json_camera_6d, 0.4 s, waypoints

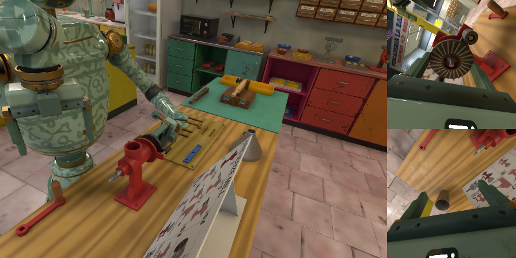R -278 23 457, -10 85 51, 82 -22 53, 110. L -148 55 797, -42 43 -80, -34 74 57, 87. Base. Camera 622, 10 -85 -51
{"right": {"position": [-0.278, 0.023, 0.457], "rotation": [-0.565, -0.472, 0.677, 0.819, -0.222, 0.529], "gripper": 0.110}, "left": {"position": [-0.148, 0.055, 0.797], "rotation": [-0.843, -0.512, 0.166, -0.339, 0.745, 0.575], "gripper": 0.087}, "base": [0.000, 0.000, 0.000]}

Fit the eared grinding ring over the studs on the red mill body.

{"right": {"position": [-0.278, 0.023, 0.457], "rotation": [-0.565, -0.472, 0.677, 0.819, -0.222, 0.529], "gripper": 0.110}, "left": {"position": [-0.152, 0.059, 0.788], "rotation": [-0.842, -0.513, 0.166, -0.341, 0.745, 0.573], "gripper": 0.077}, "base": [0.000, 0.000, 0.000]}
